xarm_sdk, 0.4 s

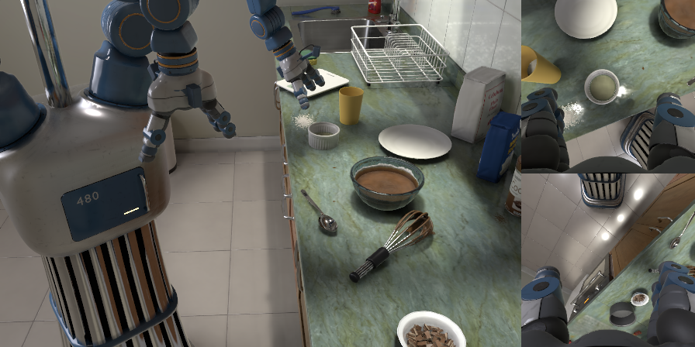R 441 76 332, 0 0 -100, 0 100 0, 115, tips 0 -72 116, 15 70 117, -15 70 117. L 142 606 163, 44 31 -84, 59 -81 1, 115, tips 0 72 116, 15 -71 117, -15 -71 117. Camera 1100 -250 720, -69 49 -54, 59 80 -3
right.set_servo_cartesian([440.7, 76.3, 331.6, 180.0, 0.0, -180.0])
right.set_gripper_position(850)
right.move_thumb(0.0, -71.6, 115.8)
right.move_index(15.3, 70.4, 117.4)
right.move_middle(-15.3, 70.4, 117.4)
left.set_servo_cartesian([142.1, 606.1, 162.8, 179.5, -32.4, 36.4])
left.set_gripper_position(850)
left.move_thumb(0.0, 71.9, 115.6)
left.move_index(15.2, -70.7, 117.3)
left.move_middle(-15.2, -70.7, 117.3)

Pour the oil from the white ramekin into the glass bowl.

right.set_servo_cartesian([441.0, 76.3, 331.4, 180.0, 0.0, -180.0])
left.set_servo_cartesian([139.9, 621.1, 114.9, 180.3, -39.9, 43.9])
